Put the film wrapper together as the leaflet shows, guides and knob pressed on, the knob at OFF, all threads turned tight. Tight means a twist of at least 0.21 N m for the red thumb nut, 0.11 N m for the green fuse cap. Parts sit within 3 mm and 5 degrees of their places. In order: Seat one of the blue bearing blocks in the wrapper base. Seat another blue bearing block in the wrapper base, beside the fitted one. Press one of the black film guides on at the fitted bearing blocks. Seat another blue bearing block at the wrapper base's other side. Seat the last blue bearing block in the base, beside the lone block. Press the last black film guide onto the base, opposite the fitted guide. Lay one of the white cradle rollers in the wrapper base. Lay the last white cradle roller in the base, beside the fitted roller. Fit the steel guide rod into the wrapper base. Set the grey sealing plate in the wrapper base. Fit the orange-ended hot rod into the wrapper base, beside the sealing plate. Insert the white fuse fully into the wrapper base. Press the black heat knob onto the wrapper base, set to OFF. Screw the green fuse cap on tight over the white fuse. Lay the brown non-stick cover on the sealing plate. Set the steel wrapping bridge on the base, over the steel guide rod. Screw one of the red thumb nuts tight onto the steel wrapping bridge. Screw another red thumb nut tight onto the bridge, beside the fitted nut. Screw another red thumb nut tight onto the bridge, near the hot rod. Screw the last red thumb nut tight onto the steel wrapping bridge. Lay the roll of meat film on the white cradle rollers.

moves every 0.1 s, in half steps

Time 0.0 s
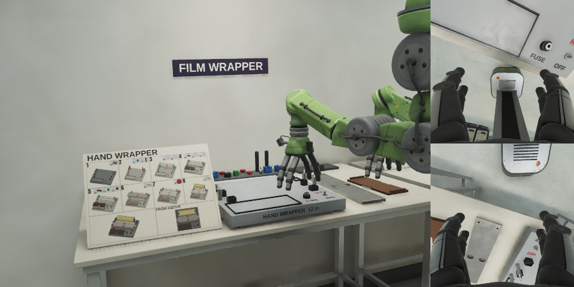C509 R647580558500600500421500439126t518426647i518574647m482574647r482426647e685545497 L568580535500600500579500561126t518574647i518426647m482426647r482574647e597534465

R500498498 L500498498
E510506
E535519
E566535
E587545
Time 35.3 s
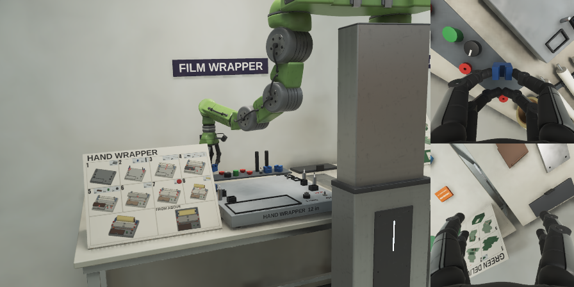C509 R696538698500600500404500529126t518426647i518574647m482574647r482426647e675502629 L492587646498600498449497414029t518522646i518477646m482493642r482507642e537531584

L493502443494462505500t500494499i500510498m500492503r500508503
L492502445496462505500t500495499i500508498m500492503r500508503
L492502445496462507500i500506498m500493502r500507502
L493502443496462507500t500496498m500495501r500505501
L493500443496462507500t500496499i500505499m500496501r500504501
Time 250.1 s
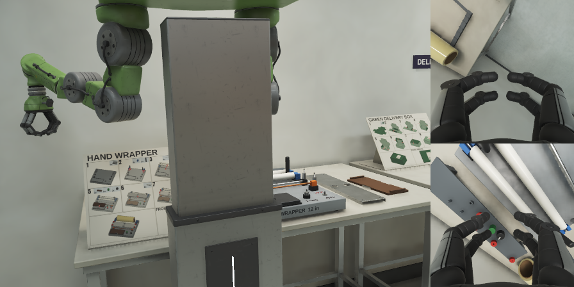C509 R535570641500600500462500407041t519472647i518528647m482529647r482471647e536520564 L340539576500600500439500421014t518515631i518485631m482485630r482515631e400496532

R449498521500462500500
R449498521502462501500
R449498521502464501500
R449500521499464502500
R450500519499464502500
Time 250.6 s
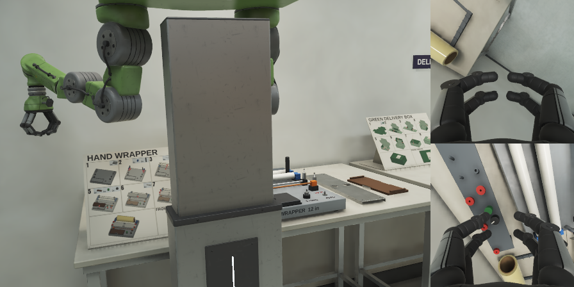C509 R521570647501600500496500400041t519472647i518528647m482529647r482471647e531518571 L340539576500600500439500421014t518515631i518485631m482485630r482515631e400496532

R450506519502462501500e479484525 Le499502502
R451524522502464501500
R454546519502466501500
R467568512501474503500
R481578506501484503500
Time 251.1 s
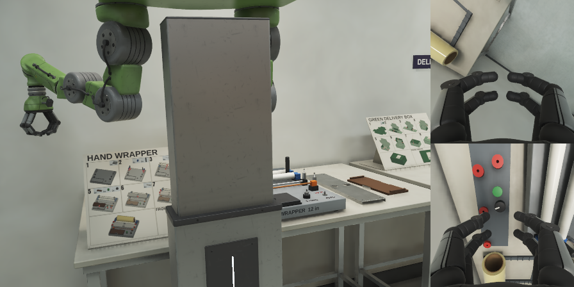C509 R508579652500600500527500404041t519472647i518528647m482529647r482471647e526518577 L340539576500600500439500421014t518515631i518485631m482485630r482515631e400496532

R493570502
R500550500
R505526497
hold
hold
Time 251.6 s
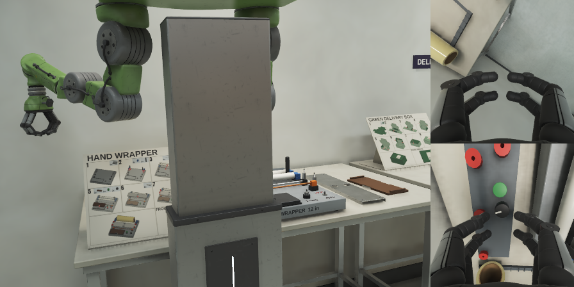C509 R507591653500600500529500404041t519472647i518528647m482529647r482471647e525522577 L340538576500600500439500421014t518515631i518485631m482485630r482515631e400496532

hold
hold
hold
R503500499
hold
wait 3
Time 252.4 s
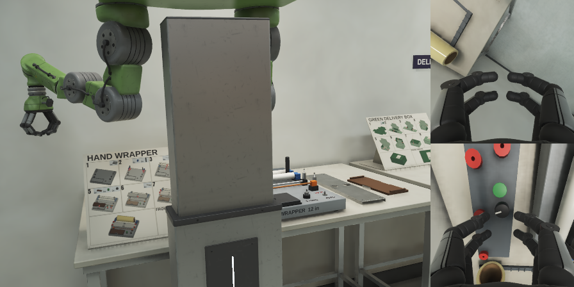C509 R507591653500600500529500404041t519472647i518528647m482529647r482471647e525522577 L340538576500600500439500421014t518515631i518485631m482485630r482515631e400496532

R501510498500496500500
R501522496500492500500
R501528496
R501528498500498500500
R503526499
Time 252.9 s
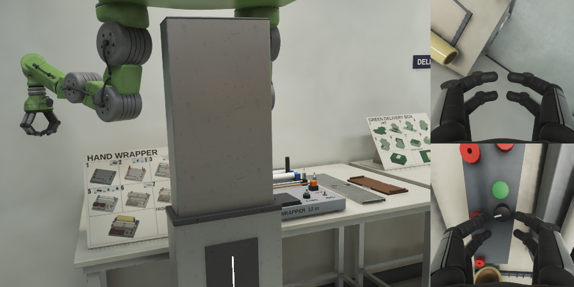C509 R507597653500600500533500406041t519472647i518528647m482529647r482471647e525524578 L340539576500600500439500421014t518515631i518485631m482485630r482515631e400496532

R503524497
R503514497
hold
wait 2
Rt500505500i500494500m500495500r500505500
hold
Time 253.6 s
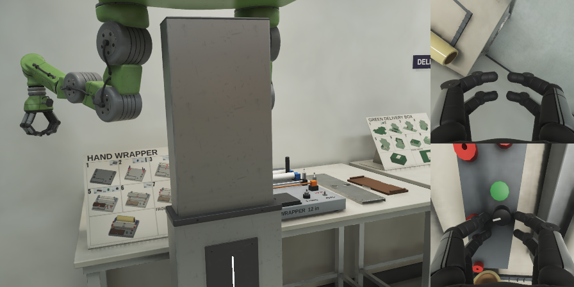C509 R507599652500600500533500406040t519472647i518528647m482528647r482472647e525525578 L340539576500600500439500421014t518515631i518485631m482485630r482515631e400496532

Rt500505500m500495500r500505500
Rt500505500i500494500m500495500r500505500
Rt500501500i500499500m500495500r500505500
Rm500495500r500505500
Rm500495500r500505500
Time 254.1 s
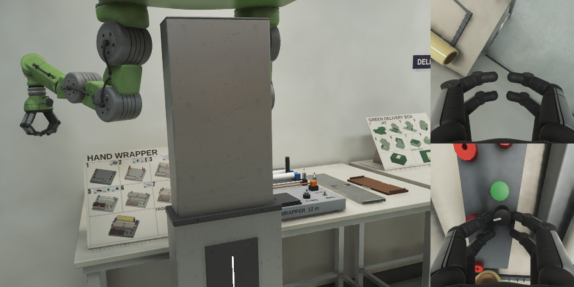C509 R507599652500600500533500406032t519476647i518524647m482520647r482480647e525525578 L340539576500600500439500421014t518515631i518485631m482485630r482515631e400496532

Ri500499499m500495500r500505500
Rm500495500r500505500
Rm500495500r500505500
Rm500495500r500505500
Rm500495500r500505500
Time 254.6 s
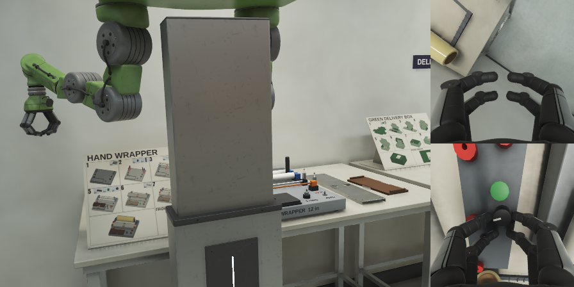C509 R507599652500600500533500406032t519476647i518524647m482514647r482486647e525525578 L340539576500600500439500421014t518515631i518485631m482485630r482515631e400496532

Rm500495500r500505500
Rm500495500r500505500
Rm500495500r500505500
Rm500495500r500505500
Rt500509497i500488496m500490495r500510495
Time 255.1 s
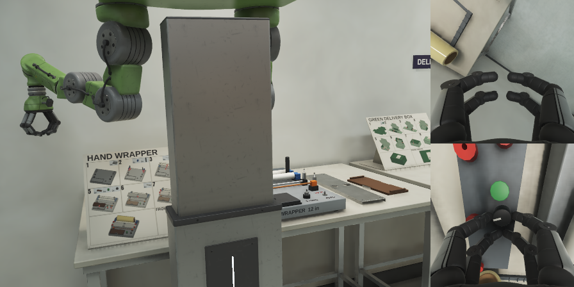C509 R507599652500600500533500406032t519476647i518524647m482507647r482492647e525525578 L340539576500600500439500421014t518515631i518485631m482485630r482515631e400496532

Rt500524490i500468485m500472481r500529481
Rt500536481i500453471m500458464r500542464
Rt500538478i500451467m500457461r500544460
R501494498i500451468m500457462r500543461
R501488498r500543462
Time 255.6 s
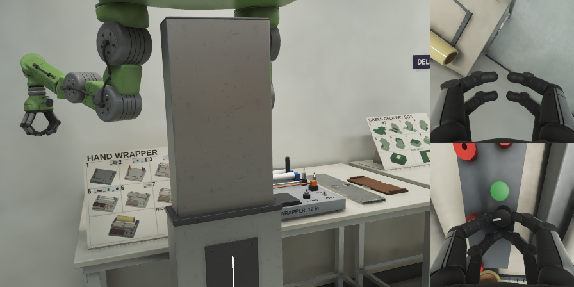C509 R507599652500600500533500406026t519480646i518521645m482504644r482496645e525525578 L340539576500600500439500421014t518515631i518485631m482485630r482515631e400496532

R503478499t500536479
R503470499
R503466499
R503468499
R503478499
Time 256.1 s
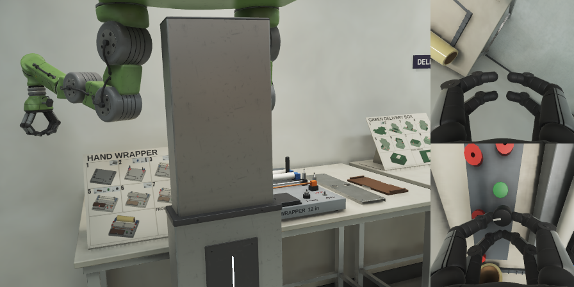C509 R507592653500600500533500406026t519480646i518521645m482504644r482496645e525523577 L340539576500600500439500421014t518515631i518485631m482485630r482515631e400496532

R503490499
hold
hold
R512490495500506500500
R525482494500514500500
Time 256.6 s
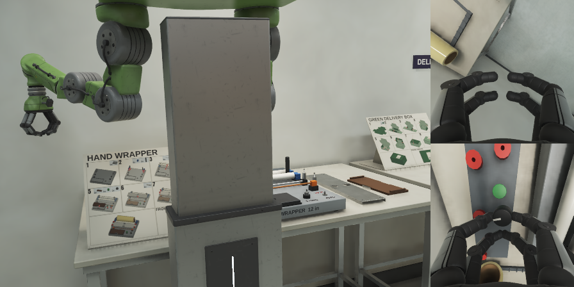C509 R508590652500600500531500405026t519480646i518521645m482504644r482496645e526522577 L340539577500600500439500421014t518515631i518485631m482485630r482515631e400496532

R543480491500526500500
R554482490500534500500
R561482488500538500500
R559482488500538500500
R557484487498538499500
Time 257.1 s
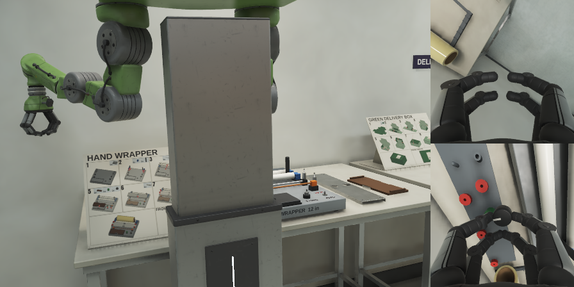C509 R523585650500600501499501400026t519480646i518521645m482504644r482496645e531523573 L340538576500600500439500421014t518515631i518485631m482485630r482515631e400496532

R556484484498536499500
R554484482500536500500
R552486481500538500500
R551488479500538500500
R550488476498538499500
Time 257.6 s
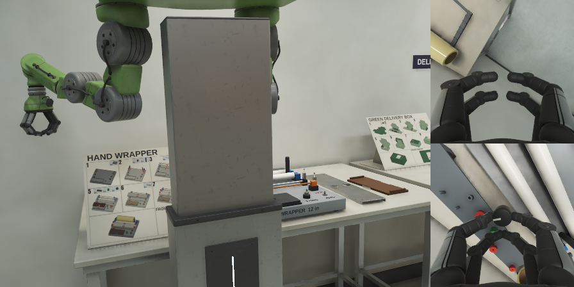C509 R536582645500600500464500407026t519480646i518521645m482504644r482496645e536524568 L340538576500600500439500421014t518515631i518485631m482485630r482515631e400496532

R548488476498538499500
R546490475500538500500
R545492473500538500500
R543492470499536497500
R542492469498536499500
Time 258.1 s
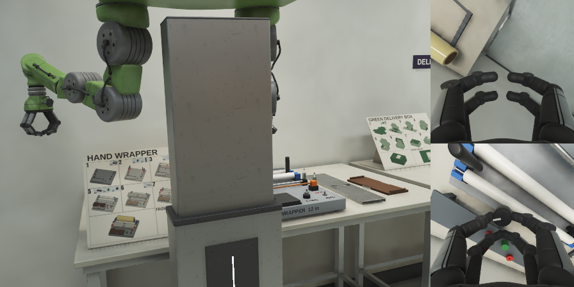C509 R548579638500600500435500424026t519480646i518521645m482504644r482496645e540526563 L340538576500600500439500421014t518515631i518485631m482485630r482515631e400496532

R540494467500538500500
R539496464500538500500
R537496464498538499500
R535496463498538499500
R536498461500538500500
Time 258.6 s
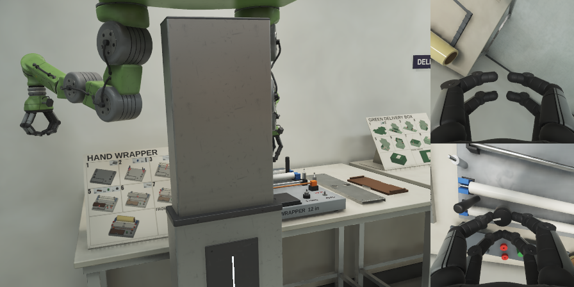C509 R558578629500600500412500452026t519480646i518521645m482504644r482496645e542528556 L340538576500600500439500421014t518515631i518485631m482485630r482515631e400496532

R535500459500536500500
R533500458498536499500
R533498458498538499500t499536479i501451469
R533498458500538500500
R533500458500538500500
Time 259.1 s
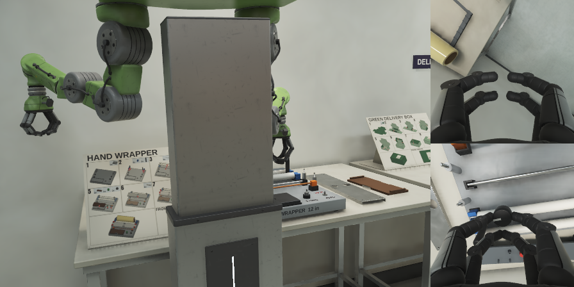C509 R566578618500600500401500485026t518480646i518521645m482504644r482496645e542530548 L340538576500600500439500421014t518515631i518485631m482485630r482515631e400496532

R533500458498538499500
R532500460498538499500
R531500462500534500500
R519500475500520500500
R508500490
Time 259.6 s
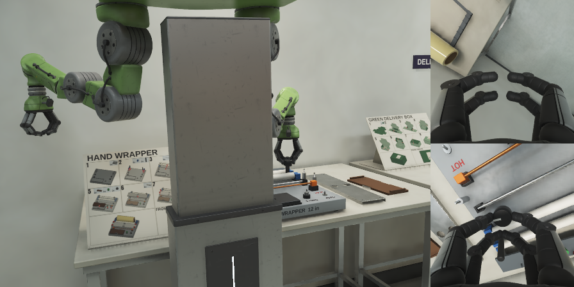C509 R573578610500600500401500512026t518480646i518521645m482504644r482496645e542531542 L340538576500600500439500421014t518515631i518485631m482485630r482515631e400496532

R501500498498502499500
hold
hold
R514500482500514500500
R529498463500530500500
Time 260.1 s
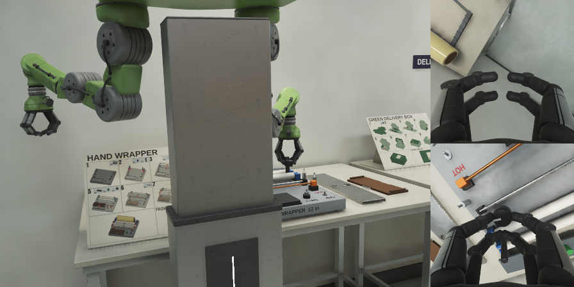C509 R575578608500600499402500519026t518480646i518521645m482504644r482496645e542532541 L340539577500600500439500421014t518515631i518485631m482485630r482515631e400496532

R533498456500538500500
R533500458500538500500
R533502458500538500500
R533500458500538500500
R533500458500538500500
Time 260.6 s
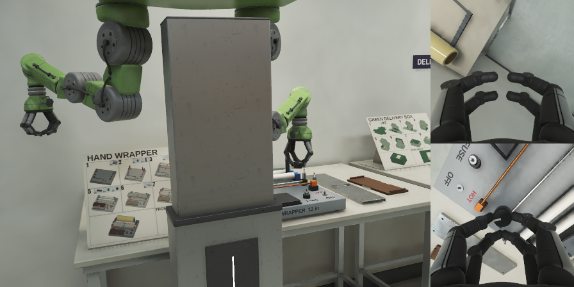C509 R583578597499600500415499552026t518480646i518521645m482504644r482496645e540533536 L340538576500600500439500421014t518515631i518485631m482485630r482515631e400496532

R533500458498538499500
R533500458498538499500
R533500458500536500500
R533500458500536500500
R533500458498538499500
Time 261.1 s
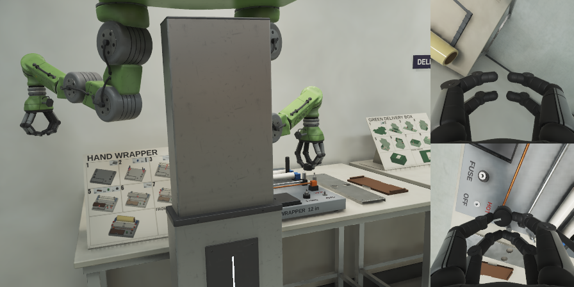C509 R592578586499600500438499578026t518480646i518521645m482504644r482496645e539534534 L340538576500600500439500421014t518515631i518485631m482485630r482515631e400496532

R533498458498538499500
R533498458498538499500
R533500458500538500500
R533504458500538500500
R533516458498536499500
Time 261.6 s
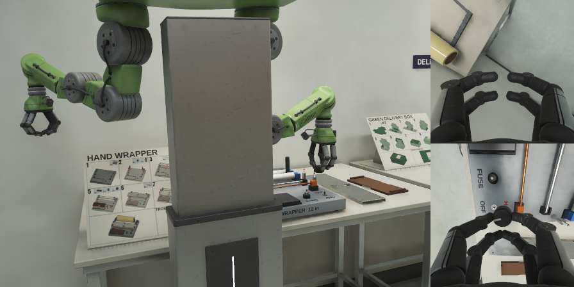C509 R600579575499600500469500595026t518480646i518521645m482504644r482496645e540535533 L340538576500600500439500421014t518515631i518485631m482485630r482515631e400496532

R529534461498534499500
R522556471500526500500
R514568483500514500500
R506558494
R501538498
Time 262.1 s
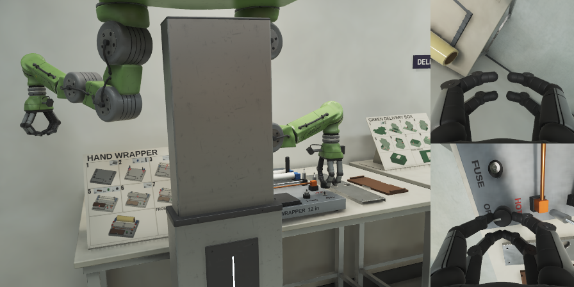C509 R604593570498600499484500599026t518480646i518521645m482504644r482496645e540541532 L340538576500600500439500421014t518515631i518485631m482485630r482515631e400496532

R501516498501500498500
R501504498
hold
hold
R501500498
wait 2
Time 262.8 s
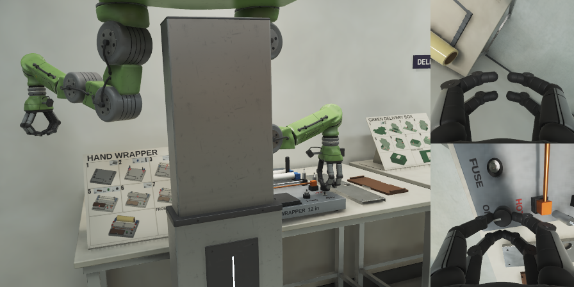C509 R604594570499600500484500599026t518480646i518521645m482504644r482496645e539542532 L340538576500600500439500421014t518515631i518485631m482485630r482515631e400496532

R501502498500504500500
R499506497499508502500
R499506497499508502500
R501506498
R502506501t501536479i499451469
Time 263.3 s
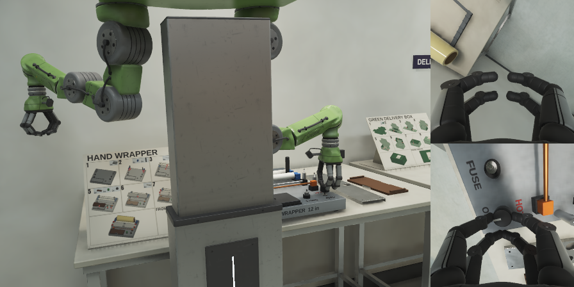C509 R604596570499600499489501599026t518480646i518521645m482504644r482496645e539543532 L340538576500600500439500421014t518515631i518485631m482485630r482515631e400496532

R500506500i499451469
R501504498i499451469
R501506498i499451469
Ri499451469
Ri499451469
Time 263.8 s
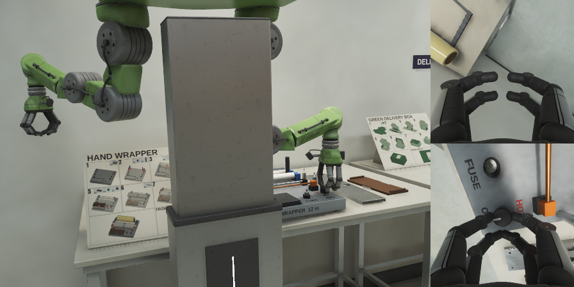C509 R604597570499600499489501599026t519480646i518521645m482504644r482496645e539543532 L340538576500600500439500421014t518515631i518485631m482485630r482515631e400496532

Ri499451469
Ri499451469
Ri499451469
hold
hold
R501508498
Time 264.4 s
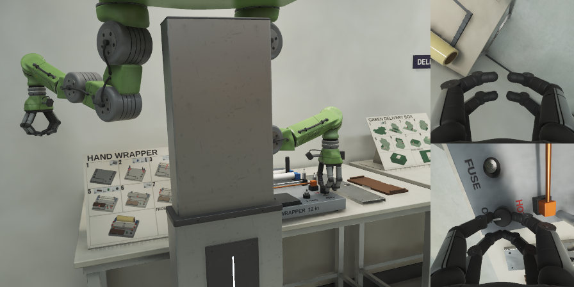C509 R604597570499600499489501599026t519480646i518521645m482504644r482496645e539543532 L340538576500600500439500421014t518515631i518485631m482485630r482515631e400496532

R500514500
R500518500
R501516498
R501516498
R499522497
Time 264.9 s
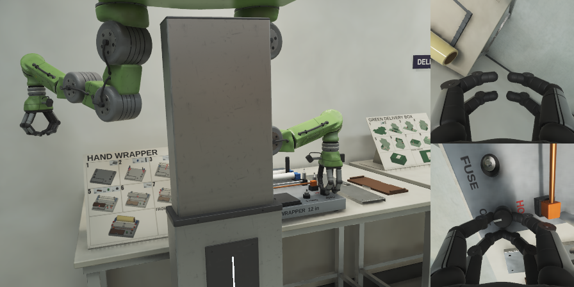C509 R604599570499600500489500599025t519481645i518522645m482504644r482496645e539544532 L340539576500600500439500421014t518515631i518485631m482485630r482515631e400496532

R499528497
R499530497
R499530497498500499500
hold
hold
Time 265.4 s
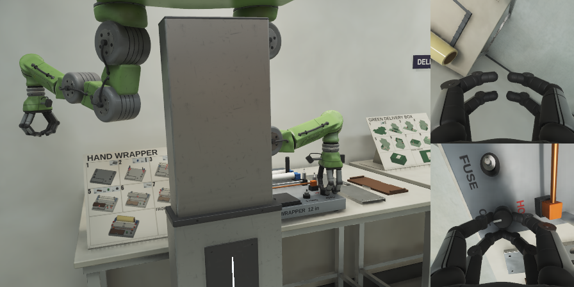C509 R604600570499600500489500599024t519481644i518521644m482504644r482496645e540544532 L340539576500600500439500421014t518515631i518485631m482485630r482515631e400496532

R499518497
R499508497
R499502497
R499498497
R499494497
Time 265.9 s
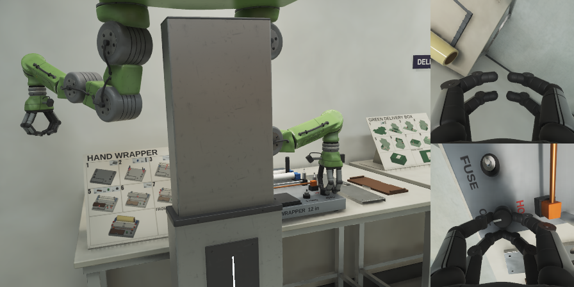C509 R604599570498600499489500599025t519481645i518521645m482504644r482496645e539544532 L341538577500600500439500421014t518515631i518485631m482485630r482515631e400496532

R499492497
hold
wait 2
Rt500519492i500472488m500475484r500525484
Rt500499500i500499500m500499500r500501500
Ri500501500m500501500r500499500
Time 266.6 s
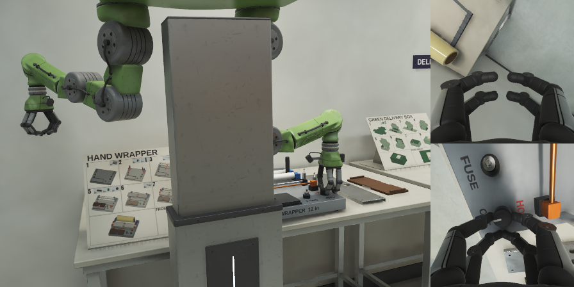C509 R604599570499600499489500599027t519479645i518522645m482505645r482495645e538544532 L341538577500600500439500421014t518515631i518485631m482485630r482515631e400496532

Rt500499500i500501500m500501500r500499500
Rt500499499i500501499m500501499r500499499
Rt500499499i500501499m500502499r500499499
Rt500492500i500507500m500512500r500489500
Rt500491501i500508501m500518501r500482501
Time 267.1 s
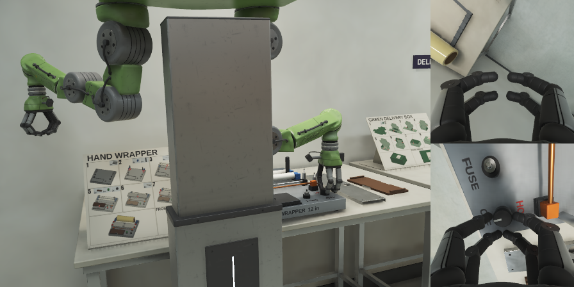C509 R603598570499600499489501599035t519475645i518526645m482509645r482491645e538544532 L340538576500600500439500421014t518515631i518485631m482485630r482515631e400496532

Rm500517501r500482501
Rt499498501i500501501m500512501r500488501
Rt499502501i500498501
R503504499t500504501i500496501
Ri500496500
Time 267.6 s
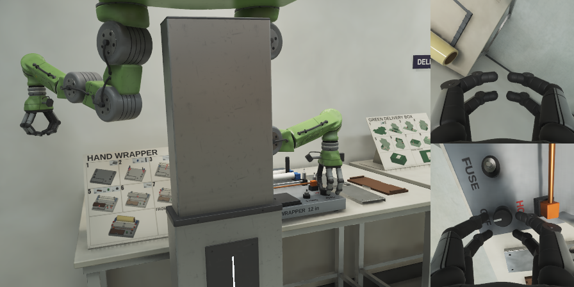C509 R604599570499600499489501599044t518470647i518530647m482527646r482473646e539544532 L340538576500600500439500421014t518515631i518485631m482485630r482515631e400496532

Rt500502500r500499500
hold
hold
R503486499
R503472499
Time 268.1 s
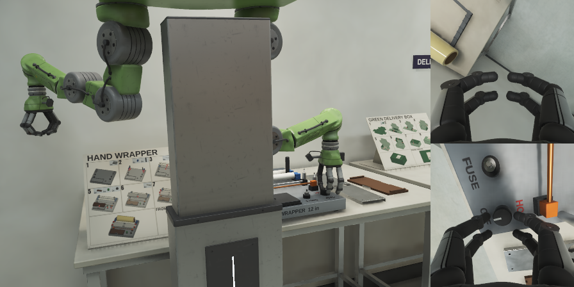C509 R604597570499600499489501599039t518472647i518528647m482527646r482473646e539544532 L340538576500600500439500421014t518515631i518485631m482485630r482515631e400496532

R501466498
R501466498
R503478499
hold
R501500498
hold
R500498500t500502500i500498500m500499500r500501500
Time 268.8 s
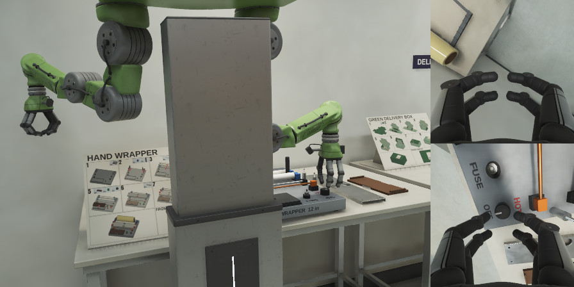C509 R604591570499600499489501599039t518472647i518528647m482527646r482473646e539542532 L340538576500600500439500421014t518515631i518485631m482485630r482515631e400496532

R500482500500498500500t500505499i500493498m500494499r500506499
R495464503500494500500t500501500i500499500m500499500r500501500
R482464515500484500500
R471476531502472501500m500502501
R464490539501464503500
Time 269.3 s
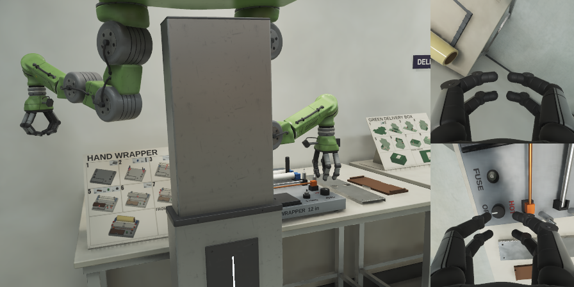C509 R600585574499600499477501597036t518474647i518526647m482525646r482474646e539539532 L340538576500600500439500421014t518515631i518485631m482485630r482515631e400496532

R462498540499462502500
R462502540500462500500
R462502538502464501500
R462502538502464501500
R462500538502462501500
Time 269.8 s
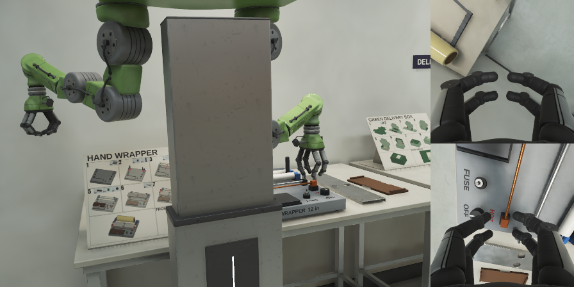C509 R590585585500600499446501584036t518474647i518526647m482526647r482474646e538539532 L340538576500600500439500421014t518515631i518485631m482485630r482515631e400496532

R460500538501462503500
R462502540501464503500
R462502540502464501500
R462500540502462501500
R462500538500462500500
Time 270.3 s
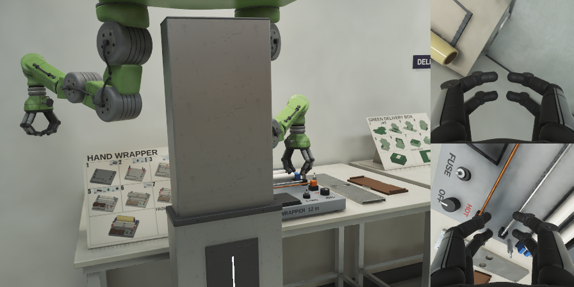C509 R580585595499600499422500563036t518474647i518526647m482526647r482474646e538539533 L340538576500600500439500421014t518515631i518485631m482485630r482515631e400496532

R464502539500464500500
R462502538502464501500
R462500538501462503500
R462500540501462503500
R462500540502464501500
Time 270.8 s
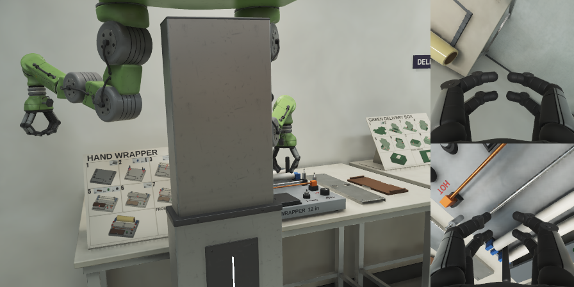C509 R568586607500600499404500529036t518474647i518526647m482526647r482474646e539538538 L340538576500600500439500421014t518515631i518485631m482485630r482515631e400496532

R462500540502464501500
R462500538502462501500
R462500538502462501500
R462502538499464502500
R462502538499464502500
